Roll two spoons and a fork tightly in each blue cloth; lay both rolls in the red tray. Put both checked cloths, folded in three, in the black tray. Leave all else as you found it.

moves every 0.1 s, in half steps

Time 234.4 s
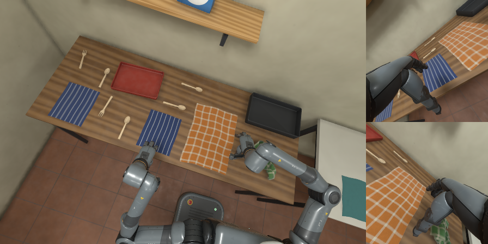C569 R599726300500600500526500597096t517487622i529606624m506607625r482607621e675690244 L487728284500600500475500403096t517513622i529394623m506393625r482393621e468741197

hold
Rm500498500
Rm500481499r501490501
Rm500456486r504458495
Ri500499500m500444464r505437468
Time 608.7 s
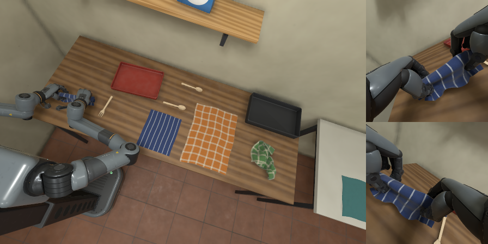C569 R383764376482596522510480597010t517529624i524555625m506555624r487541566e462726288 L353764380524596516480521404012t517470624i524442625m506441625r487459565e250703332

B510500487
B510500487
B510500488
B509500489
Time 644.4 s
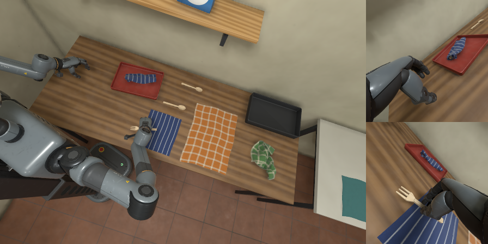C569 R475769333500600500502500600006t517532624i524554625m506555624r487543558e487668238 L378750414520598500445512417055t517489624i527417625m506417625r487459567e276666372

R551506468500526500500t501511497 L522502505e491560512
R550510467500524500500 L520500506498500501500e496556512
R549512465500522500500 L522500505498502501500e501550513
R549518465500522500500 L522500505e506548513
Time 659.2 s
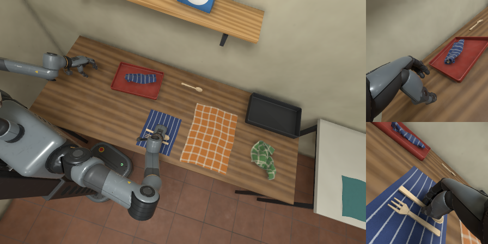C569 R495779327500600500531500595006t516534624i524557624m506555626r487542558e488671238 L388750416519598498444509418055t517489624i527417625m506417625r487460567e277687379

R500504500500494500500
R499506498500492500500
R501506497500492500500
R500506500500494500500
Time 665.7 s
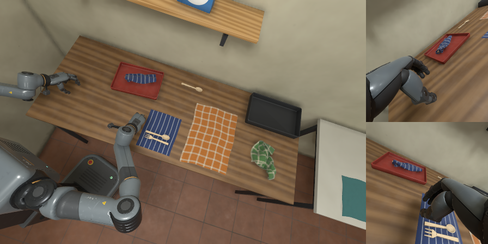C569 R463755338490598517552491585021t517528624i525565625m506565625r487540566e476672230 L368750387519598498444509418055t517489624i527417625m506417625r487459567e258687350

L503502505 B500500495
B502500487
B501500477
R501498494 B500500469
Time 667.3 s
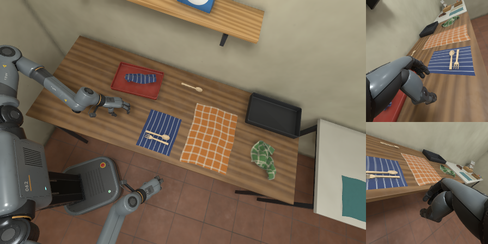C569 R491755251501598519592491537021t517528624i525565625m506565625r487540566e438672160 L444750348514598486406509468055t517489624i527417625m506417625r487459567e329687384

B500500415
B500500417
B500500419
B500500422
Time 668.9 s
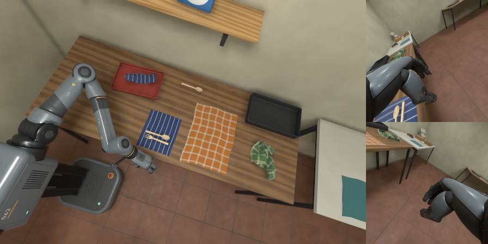C569 R463755168512598515597491476021t517528624i525565625m506565625r487540566e363672124 L481750274503598481405509529055t517489624i527417625m506417625r487459567e412687368

B511500501
B521500501
B530500500
R507504496 B539500500
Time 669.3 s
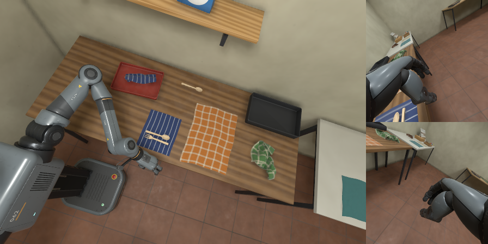C569 R470755166513598515597491477021t517528624i525565625m506565625r487540566e371672122 L488750272504598481405509529055t517489624i527417625m506417625r487459567e419687366

B547500500
B553500500
B559500500
B563500500
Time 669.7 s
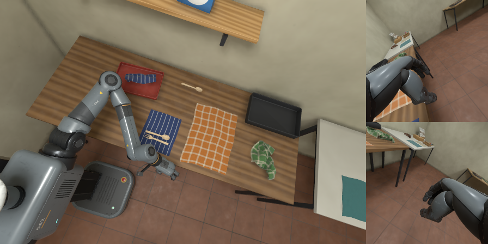C569 R495755159513598515597491477021t517528624i525565625m506565625r487540566e392672115 L513750265503598481405509529055t517489624i527417625m506417625r487459567e441687359

B567500499
B569500499
B570500499
B569500500
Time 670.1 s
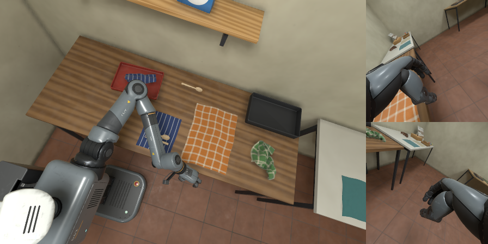C569 R520755151512598515597491476021t517528624i525565625m506565625r487540566e420672107 L538750257503598481405509529055t517489624i527417625m506417625r487459567e469687351

B567500500
B564500500
B560500500
L498498501 B554500500
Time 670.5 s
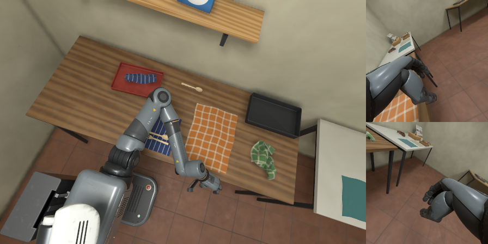C569 R550755142512598515597491476021t517528624i525565625m506565625r487540566e447672099 L568751248503598481405509529055t517489624i527417625m506417625r487459567e496687343

B547500500
B539500500
B531500500
B522500500
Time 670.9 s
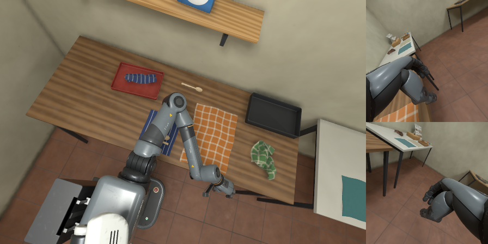C569 R565755138512598515597492476021t517528624i525565625m506565625r487540566e464672094 L583751244503598481405508529055t517489624i527417625m506417625r487459567e513687338

B513500500
hold
B501500505
B500500512
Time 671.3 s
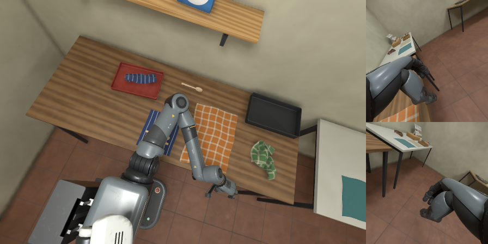C569 R567755138512598515597491477021t517528624i525565625m506565625r487540566e467672093 L585750244503598481405509529055t517489624i527417625m506417625r487459567e516687338

B502500520
R504502502 L503502501500498500500 B503500527
L504502502 B503500534
B504500540
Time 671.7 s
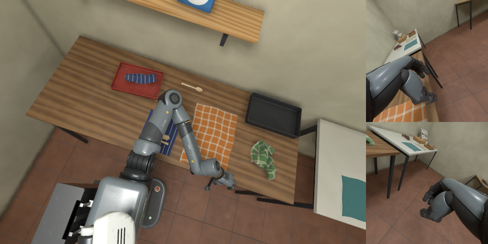C569 R576755148511598516599491485021t517528624i525565625m506565625r487540566e478672095 L584750255505598482402509520055t517489624i527417625m506417625r487459567e508687342

B505500546
R499498503 B505500551
B505500557
B506500562
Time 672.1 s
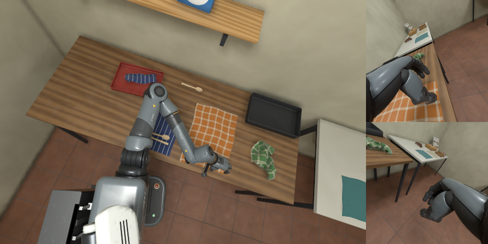C569 R588755169508598517600491501021t517528624i525565625m506565625r487540566e499672100 L579750275508598483400509504055t517489624i527417625m506417625r487459567e492687348

L499500503 B507501567
B507501571
L498500501 B508501575
B508501578
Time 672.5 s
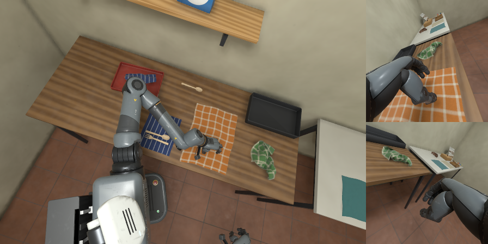C569 R600755199504598519597491522021t517528624i525565625m506565625r487540566e527672112 L568750301512598485402509483055t517489624i527417625m506417625r487459567e468686354

B508501581
B508501583
R498498501 L498500501 B509501585
B509501586
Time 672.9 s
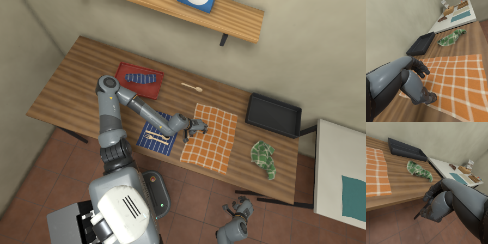C569 R605755236500598519589491546021t517528624i525565625m506565625r487540566e556672133 L549750327515598488409509459055t517489624i527417625m506417625r487459567e439686353

B508501586
B508501585
B509501585
B509501584
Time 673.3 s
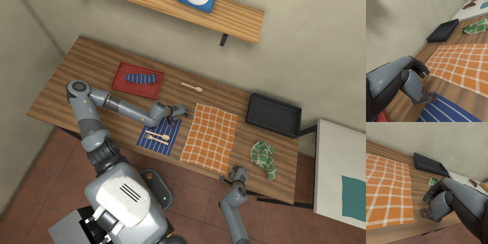C569 R601755274495598519574491567021t517528624i525565625m506565625r487540566e579672162 L523750348518598492423509437055t517489624i527417625m506417625r487459567e410686345

B508501581
B507501578
B507501575
B507501572
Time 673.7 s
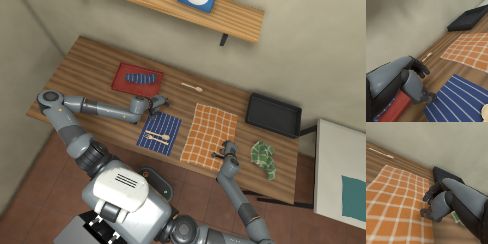C569 R588755306491598517557491582021t517528624i525565625m506565625r487540566e593672193 L495750361519598497439509421055t517489624i527417625m506417625r487459567e386686331

B507501568
B506501564
B506501558
B505501553
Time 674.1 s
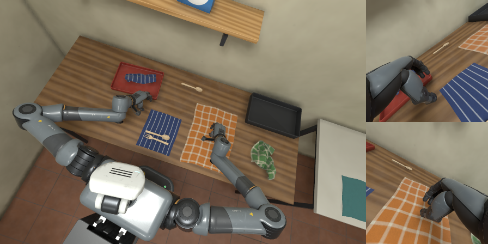C569 R573755330488598515540491591021t517528624i525565625m506565625r487540566e599672221 L472750366519598500455509411055t517489624i527417625m506417625r487459567e369686316

B505501547
R502500499 L502500499 B504501541
R502500499 B503501535
B502501528
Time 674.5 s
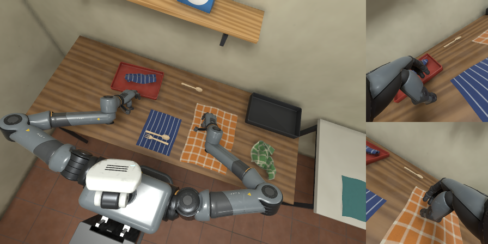C569 R561755343486598513529491595021t517528624i525565625m506565625r487540566e600672239 L457750367519598502466509406055t517489624i527417625m506417625r487459567e360687304

L502498499 B502501522
R501500497 B502501515
R503500498 B501501508
L503500501
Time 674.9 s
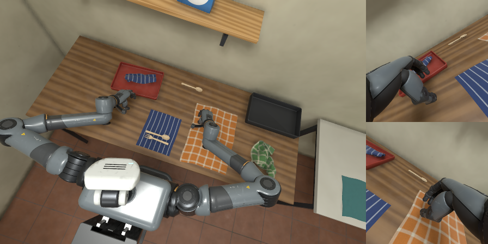C569 R557755347486598513525491596021t517528624i525565625m506565625r487540566e600672246 L452750367519598503470509405055t517489624i527417625m506417625r487459567e357687300

hold
hold
hold
hold
B501500500
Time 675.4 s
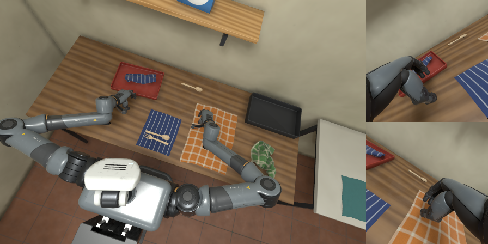C569 R558755347486598513526491596021t517528624i525565625m506565625r487540566e600672246 L452750367519598503470509405055t517489624i527417625m506417625r487459567e357687300

B508500500
B518500500
B523500498
B516500494
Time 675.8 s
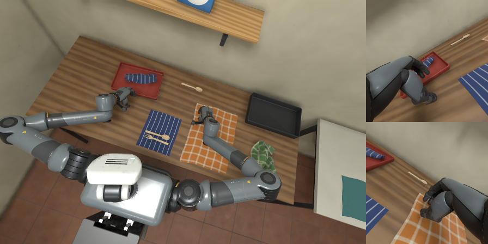C569 R558755354486598513524491597021t517528624i525565625m506565625r487540566e601672254 L452750372519598504471509405055t517489624i527417625m506417625r487459567e358687304

hold
hold
hold
hold
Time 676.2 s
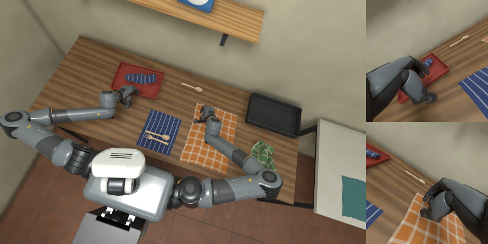C569 R560755353486598513526491596021t517528624i525565625m506565625r487540566e602672253 L455750373519598503469509405055t517489624i527417625m506417625r487459567e359687308

hold
hold
hold
hold
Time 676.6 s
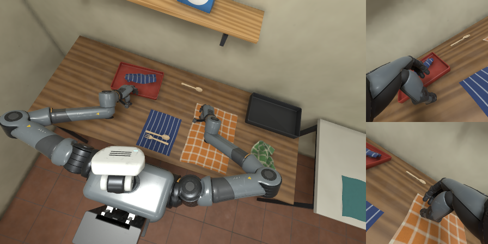C569 R560756355486598512525492596021t517528624i525565625m506565625r487540566e602672253 L454751375519598503470509405055t517489624i527417625m506417625r487459567e359687307

hold
R498500501i500501500
R498504515t500498500i500502500m500502500
R496506528499502498500
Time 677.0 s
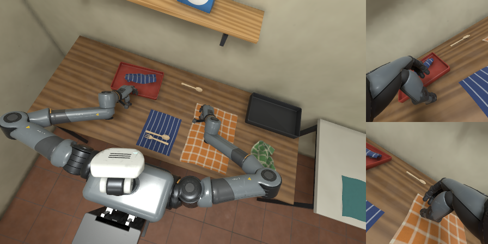C569 R559755355486598513525491596021t517528624i525566625m506566625r487540566e602672255 L454750374519598503470509405055t517489624i527417625m506417625r487459567e359687307

R494508544498502497500
R490508556495502496500
R489510561495502496500
R490510563497504495500
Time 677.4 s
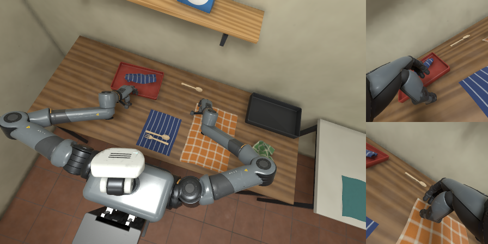C569 R558757366488599510527494596024t517526624i525567625m506567625r487540566e599674266 L454750374519598503470509405055t517489624i527417625m506417625r487459567e359687307

R490512560497504495500
R490510560497504495500e472502565
R490510560497502495500
R489510561497502495500
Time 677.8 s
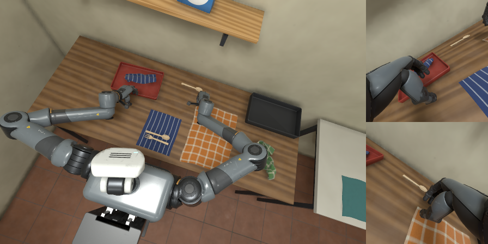C569 R556760380492599507529495596025t517526624i525567625m506567625r487540566e594675280 L454750374519598503470509405055t517489624i527417625m506417625r487459567e359687307

R490512560498504497500
R491510562498504497500
R491510562497502495500
R489510561497502495500
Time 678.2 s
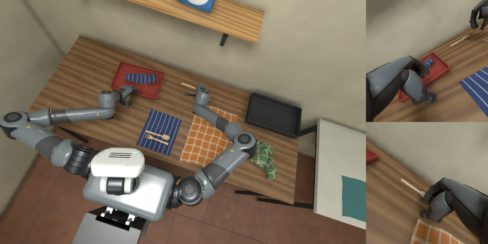C569 R554763393495600504531497595025t517526624i525567625m506567625r487540566e586679292 L454750374519598503470509405055t517489624i527417625m506417625r487459567e359687307

R490510560497504495500
R490510560497504495500e450510548
R490512560497504495500
R490514560498502497500
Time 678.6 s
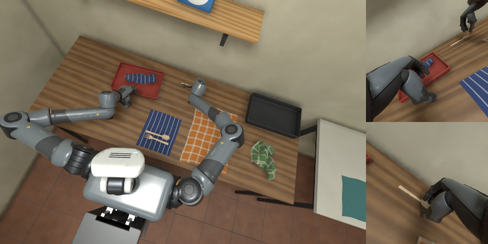C569 R553765404498600502533499595025t517526624i525567625m506567625r487540566e575682303 L454750374519598503470509405055t517489624i527417625m506417625r487459567e359687307

R493524554498502497500
R496534547
R499540536
R500538526
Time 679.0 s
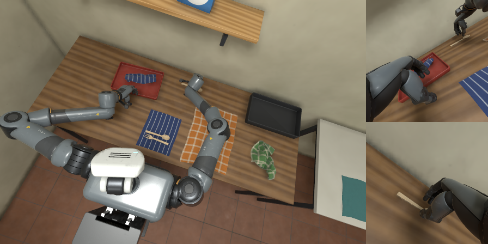C569 R551772416500600500534500594025t517526624i525567625m506567625r487540566e563690310 L454750374519598503470509405055t517489624i527417625m506417625r487459567e359687307

R501530516
R501520509
R502510503
hold
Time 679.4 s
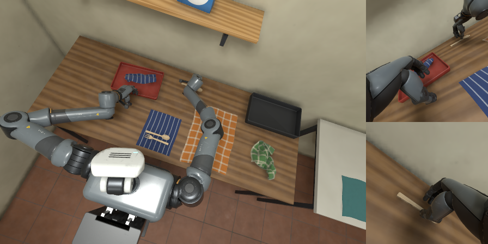C569 R551776419500600500534500594025t517526624i525567625m506567625r487540566e558695311 L454750374519598503470509405055t517489624i527417625m506417625r487459567e359687307

R500500500
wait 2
R500504500
R502508499
R502512499
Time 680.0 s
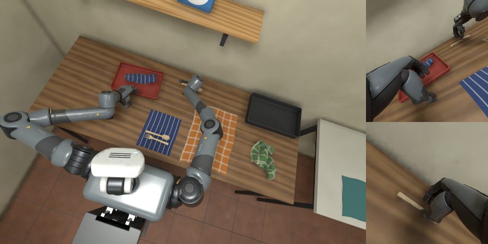C569 R551777419500600500534500594025t517526624i525567625m506567625r487540566e558696311 L454750374519598503470509405055t517489624i527417625m506417625r487459567e359687307

R504514500
R504518500
R504518500
R502514499
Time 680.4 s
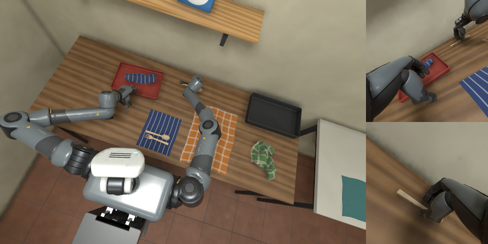C569 R552781419500600500534500594025t517526624i525567625m506567625r487540566e557699311 L454750374519598503470509405055t517489624i527417625m506417625r487459567e359687307

R500510500500498500500
R502508499
R502506499
hold
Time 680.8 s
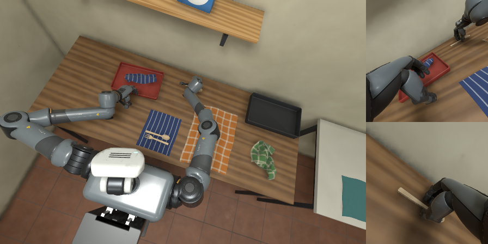C569 R552782419500600500533500594025t517526624i525567625m506567625r487540566e556700311 L454750374519598503470509405055t517489624i527417625m506417625r487459567e359687307

hold
Rt500505500i499495500m500494500
hold
Rt500505500i499494500m500494500
Rt500505500i499494500m500494500
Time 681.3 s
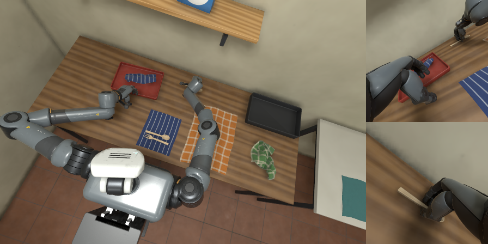C569 R552782418500600500533500594016t517529624i525562625m506562625r487540566e556700311 L454750374519598503470509405055t517489624i527417625m506417625r487459567e359687307

R501504502t500505500i499494500m500494500
Rt500505500i499494500m500494500
Rt500506500i499494500m500494500
Rt500503499i500498499m500499499
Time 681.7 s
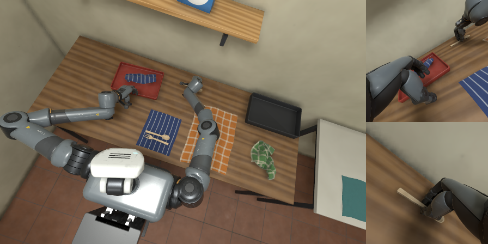C569 R552782419500600500533500594008t517532624i524556625m506556625r487540566e555700312 L454750374519598503470509405055t517489624i527417625m506417625r487459567e359687307

Rt500507498i500497498m500498498r500500499
Rt501509497i500497498m500498498r500500497
Ri500496499m500496499
Rr500500497
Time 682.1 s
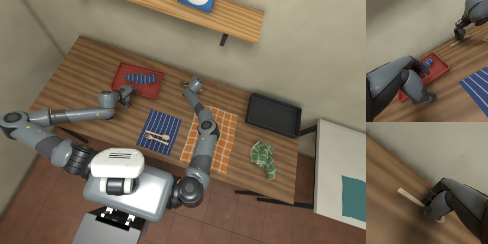C569 R552782419500600500533500594006t517533624i524556625m506556625r487540564e555700311 L454750374519598503470509405055t517489624i527417625m506417625r487459567e359687307

Rr500500497
Rr500500497
hold
Rr500501498
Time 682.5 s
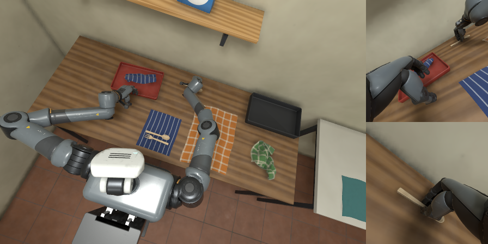C569 R552782419500600500533500594006t517533624i524555625m506555625r487540561e555700311 L454750374519598503470509405055t517489624i527417625m506417625r487459567e359687307

hold
hold
Rr500501498
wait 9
R500498500e498488504
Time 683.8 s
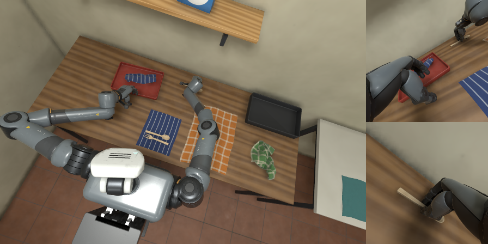C569 R552782419500600500533500594006t517533624i524555625m506555625r487542558e555700311 L454750374519598503470509405055t517489624i527417625m506417625r487459567e359687307

R500490500e504486502
R500480500e512484500
R499474498
R498472497
